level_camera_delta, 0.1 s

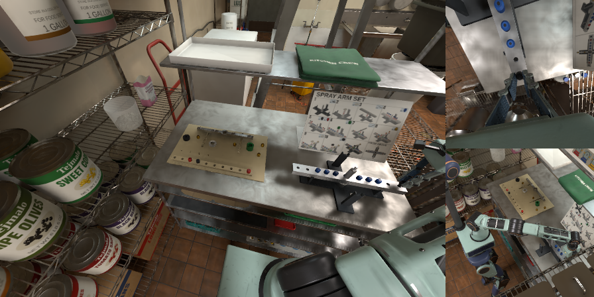R 720 565 332, 0 100 0, 23 0 97, 18. Base. Camera 678, 0 75 66, 100 0 0

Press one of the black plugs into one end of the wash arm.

R502509500500500500482
